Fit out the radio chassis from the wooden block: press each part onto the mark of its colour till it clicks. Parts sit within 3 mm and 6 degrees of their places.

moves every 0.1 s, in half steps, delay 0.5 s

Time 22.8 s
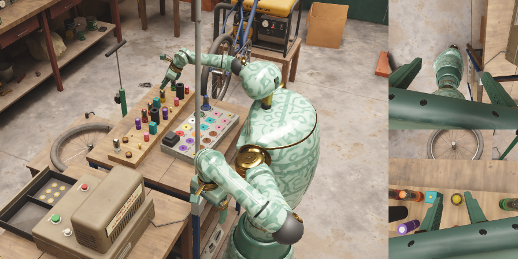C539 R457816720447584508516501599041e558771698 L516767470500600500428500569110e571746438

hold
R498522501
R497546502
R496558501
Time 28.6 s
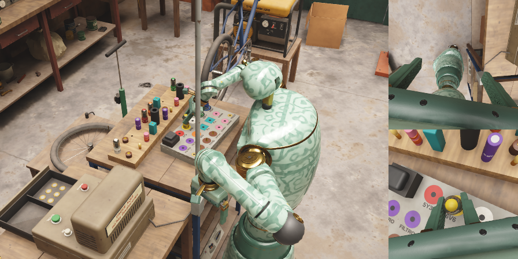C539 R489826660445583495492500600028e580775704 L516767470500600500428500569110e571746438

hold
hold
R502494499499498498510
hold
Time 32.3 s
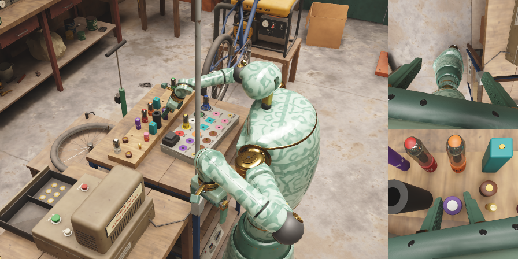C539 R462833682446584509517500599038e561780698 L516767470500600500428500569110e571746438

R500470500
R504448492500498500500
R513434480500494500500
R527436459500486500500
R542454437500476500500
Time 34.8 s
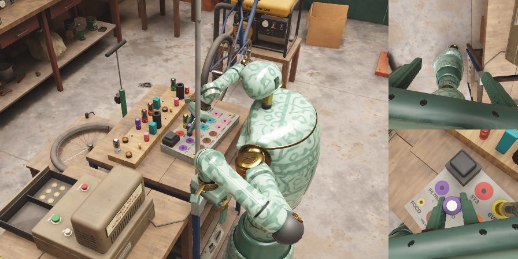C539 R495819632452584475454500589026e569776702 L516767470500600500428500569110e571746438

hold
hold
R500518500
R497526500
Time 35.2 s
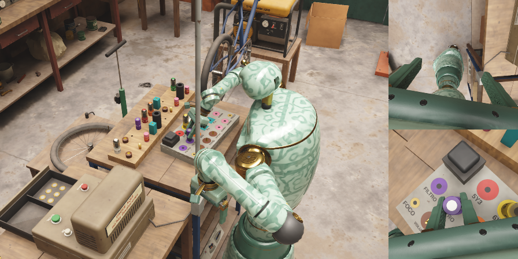C539 R495827632452584475454500589026e569779701 L516767470500600500428500569110e571746438

R496528498
R496522498
R497518500
R499512498
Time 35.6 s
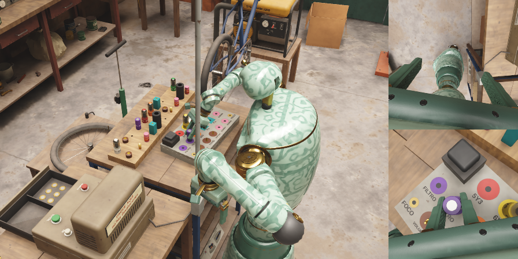C539 R495827632451583475454500589026e570779701 L516767470500600500428500569110e571746438

R500510500
hold
hold
R500502500
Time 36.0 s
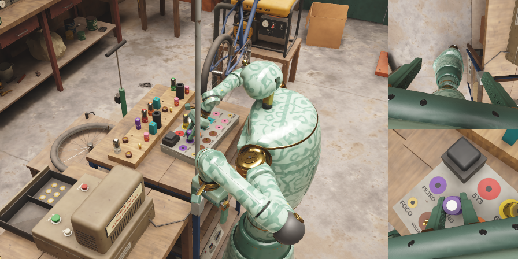C539 R495829632451583475454500589026e570780701 L517767470500600500428500569110e571746438

R503496500
R503494500
hold
hold
R503494500500500500510
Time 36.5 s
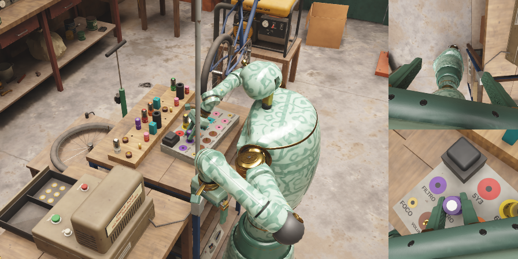C539 R495829632451583475454500589026e570780701 L516767470500600500428500569110e571746438

R503494500500500500509
hold
hold
R500488500
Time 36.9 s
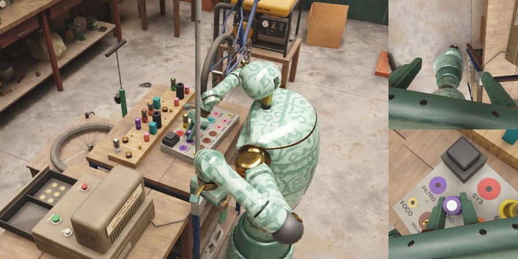C539 R495829632451584475454500589026e570780701 L516767470500600500428500569110e571746438

R500466500
R495442496
R485424494499502498500
R460434488499506498500e450470488
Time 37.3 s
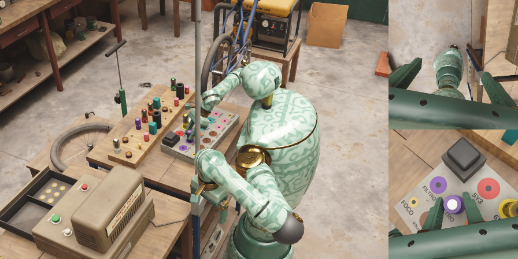C539 R495828632451584475454500589035e570779701 L516767470500600500428500569110e571746438

R424466477500512500500e420484471
R400498469500516500507
R390512466500518500500
R392516468500518500500
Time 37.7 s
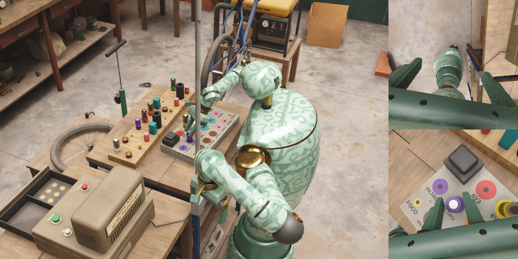C539 R494819632451584475454500589035e567775701 L516767470500600500428500569110e571746438

R394520468501518502500
R394524468501518502500
R394528468501518502500
R394530468500518503500
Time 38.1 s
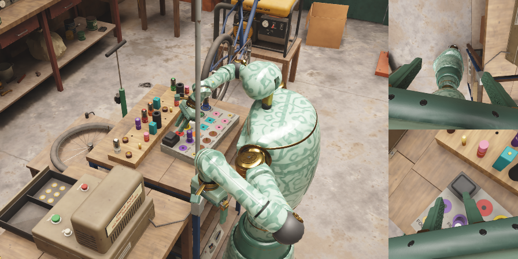C539 R478814627450584479462501593042e549774693 L516767470500600500428500569110e571746438

R396532470500516503500
R400534471500516503500
R408536473501516502500
R426538476501514502500
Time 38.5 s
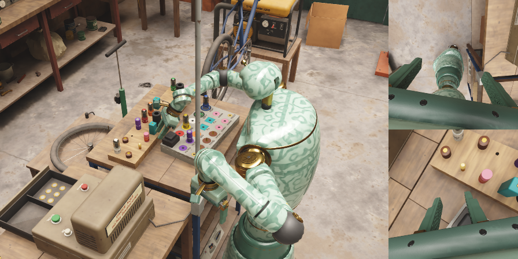C539 R456818620448584486474501597042e533777678 L516767470500600500428500569110e571746438

R449536484
R472526494500504503500
R490514500
hold
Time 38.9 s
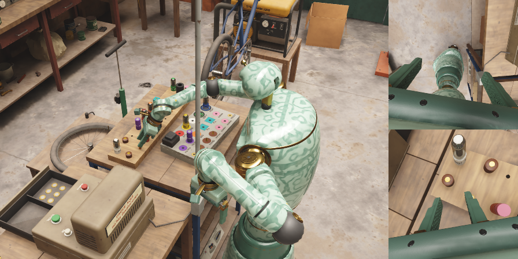C539 R435825613447584492486501599042e521779659 L516767470500600500428500569110e571746438

hold
R500500500
hold
hold
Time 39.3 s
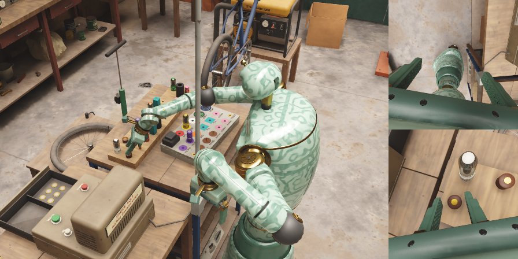C539 R425831610447584495490500600042e518781649 L516767470500600500428500569110e571746438

R502518499
R503536498e499506493
R502534499e499504493
R500516500e499502496
R502508499
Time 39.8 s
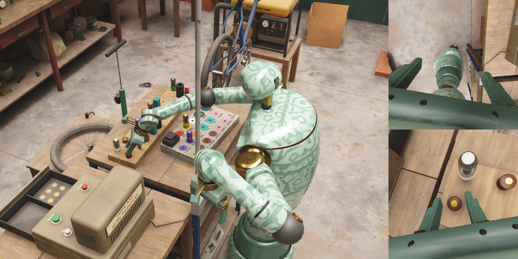C539 R425831610446584495491500600042e518781649 L516767470500600500428500569110e571746438

hold
hold
R501498502500500500460
R501498502500500500460
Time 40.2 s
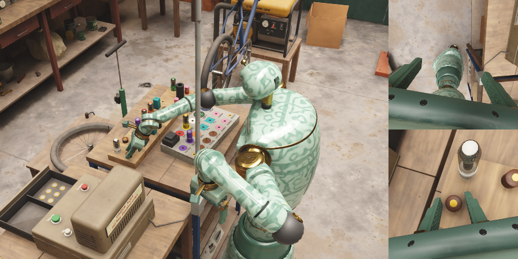C539 R425837609446584495491500600042e518782648 L516767470500600500428500569110e571746438

R500498500500500500467
hold
R500496500
R501476502
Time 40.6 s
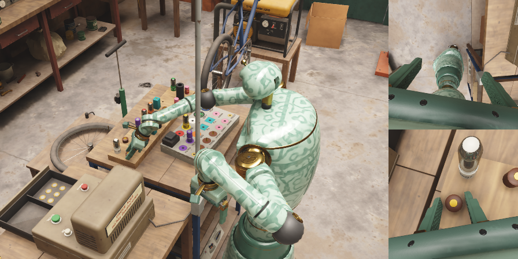C539 R425838609446584495491500600034e518783648 L516767470500600500428500569110e571746438

R506454501500502500500
R522436503500510500500
R546434507500518500500
R570448512500528500500e511450557
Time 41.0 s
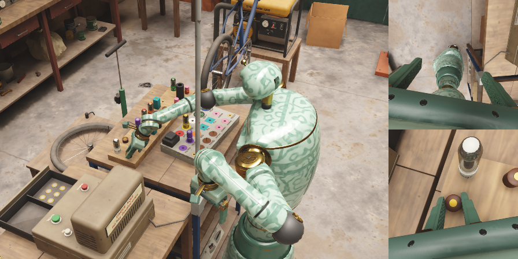C539 R425837609446584495491500600029e518783648 L516767470500600500428500569110e571746438

R588466516502536499500e512434554
R596480517500540497500e511428544
R599486517500542497500e512430531
R600488519500542497500e509438518
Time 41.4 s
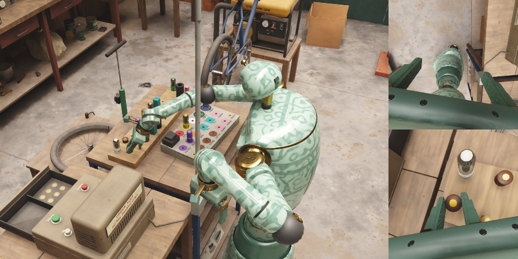C539 R428828610445584497495500600029e518778651 L516767470500600500428500569110e571746438

R602490517500542497500e507440509
R601492516500542497500e506446505
R601492516500542497500e506448501
R601494516502542499500e504452495
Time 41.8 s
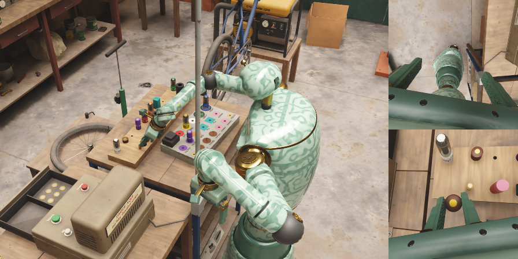C539 R446821613446583511520501598029e521766663 L516767470500600500428500569110e571746438

R601496516502542499500e502464493
R601498516502542499500e501480494
R602500515500542497500e500488497
R602502515500540497500e499484493
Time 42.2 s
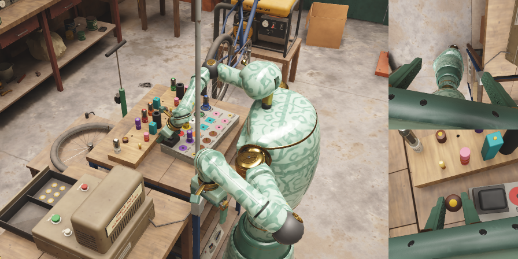C539 R469818617453584527551501586029e523752666 L516767470500600500428500569110e571746438

R599506514502540499500e497482490
R584520511502534499500
R565532508500526500500
R536536505499516498500
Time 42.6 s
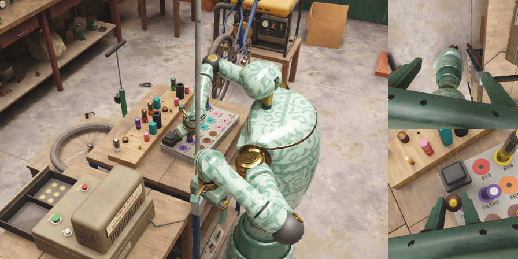C539 R490818620463584540573501568029e524746666 L516767470500600500428500569110e571746438

R514532502
R503520500
hold
hold
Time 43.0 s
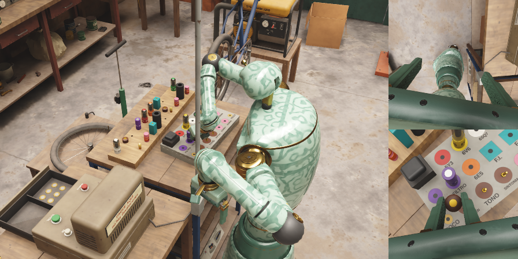C539 R507822623473584548587501549029e523747664 L516767470500600500428500569110e571746438

hold
R503508500
R504518499
R504528499e493508488
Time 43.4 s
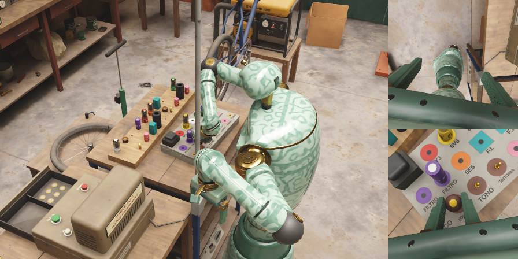C539 R509826623475584548589500546029e522750663 L516767470500600500428500569110e571746438

R502530499e492504483
R500520500e495502491
R500508500
hold
hold
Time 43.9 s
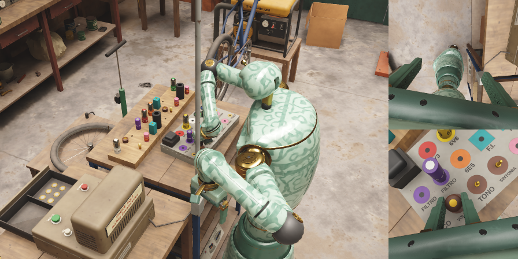C539 R509830623475584548589500546029e521752662 L516767470500600500428500569110e571746438

R500510503
R498518504
R496524505
R496524505
R498516504
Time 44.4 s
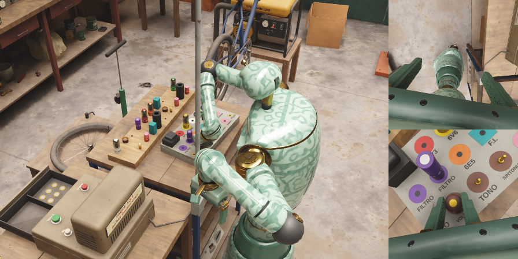C539 R509832623475584548589500546029e520752661 L516767470500600500428500569110e571746438

R497508502
R498506501
hold
hold
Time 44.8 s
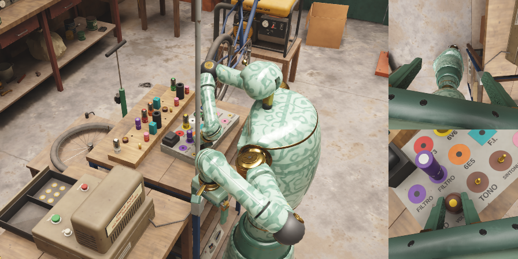C539 R509833623474584549589501546029e520752661 L517767470500600500428500569110e571746438

R498498501
R499494498
R499492498500500500500
hold
hold
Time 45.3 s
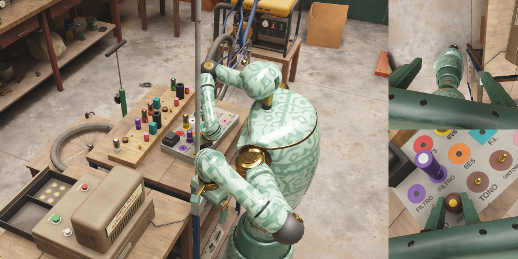C539 R509833623475584548589500546029e520752661 L516767470500600500428500569110e571746438

R499492498500500500510
hold
hold
hold
R501496502
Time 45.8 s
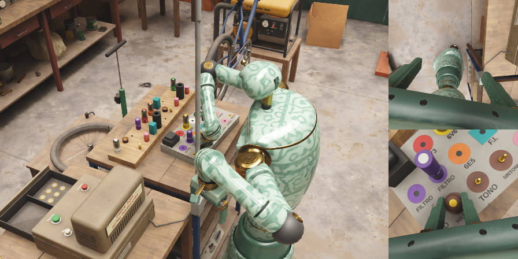C539 R509833623475584548589500546029e520752661 L516767470500600500428500569110e571746438

R501478502
R497458500
R482442499500494500500
R457440500500488500500
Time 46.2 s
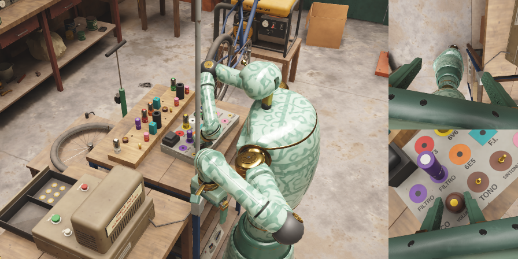C539 R509832622475584548589500546039e520752661 L516767470500600500428500569110e571746438

R427456503500480500500
R404476503500476500490
R391490503500472500500
R388496503500472500500
